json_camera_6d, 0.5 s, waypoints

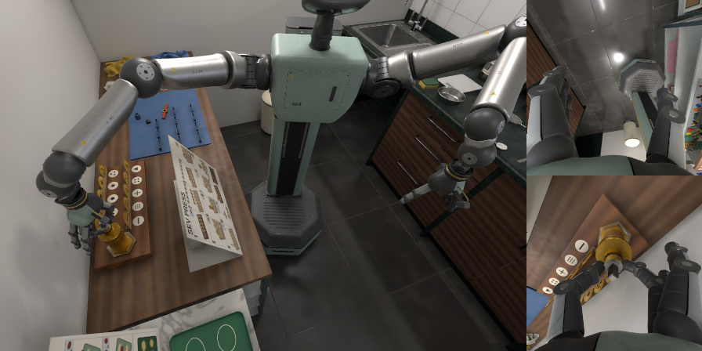R -494 157 789, -3 61 79, -41 71 -57, 23, tips 0 -22 145, 23 78 145, 0 18 146, -23 78 145. L 534 85 837, -4 61 79, -100 -4 -2, 126, tips 0 76 145, 23 -74 147, 0 -74 147, -23 -74 147. Base. Camera 1706, 4 -61 -79
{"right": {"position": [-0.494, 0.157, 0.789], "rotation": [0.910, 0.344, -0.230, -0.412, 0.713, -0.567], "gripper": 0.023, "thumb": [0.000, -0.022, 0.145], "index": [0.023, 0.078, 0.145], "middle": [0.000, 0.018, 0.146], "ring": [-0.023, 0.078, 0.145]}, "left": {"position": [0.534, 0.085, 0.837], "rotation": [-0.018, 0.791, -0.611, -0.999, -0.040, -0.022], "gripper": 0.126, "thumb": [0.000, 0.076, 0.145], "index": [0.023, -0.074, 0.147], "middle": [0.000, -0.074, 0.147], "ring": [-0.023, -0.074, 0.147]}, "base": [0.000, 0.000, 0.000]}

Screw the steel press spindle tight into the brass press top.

{"right": {"position": [-0.494, 0.158, 0.788], "rotation": [0.960, 0.239, -0.147, -0.279, 0.756, -0.592], "gripper": 0.026, "thumb": [0.000, -0.024, 0.144], "index": [0.023, 0.078, 0.144], "middle": [0.000, 0.020, 0.147], "ring": [-0.023, 0.078, 0.145]}, "left": {"position": [0.534, 0.085, 0.837], "rotation": [-0.018, 0.791, -0.612, -0.999, -0.039, -0.021], "gripper": 0.126, "thumb": [0.000, 0.076, 0.145], "index": [0.023, -0.074, 0.147], "middle": [0.000, -0.074, 0.147], "ring": [-0.023, -0.074, 0.147]}, "base": [0.000, 0.000, 0.000]}
